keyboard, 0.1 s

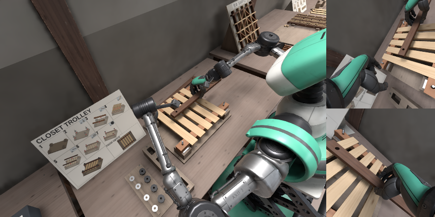R 129 601 641, 0 100 1, -76 -1 65, 25, tips 16 26 125, 20 66 126, 4 64 125, -13 62 122, -28 61 109. L -94 541 435, 0 100 0, 16 1 -99, 30, tips 15 -16 124, 15 -78 125, 6 -44 74, -10 -40 66, -21 -39 60. Base. Camera 758, -7 73 68, 99 10 0

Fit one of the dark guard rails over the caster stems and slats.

R> d2 r1 s22 x15 thumb -2 0 0 L> x1
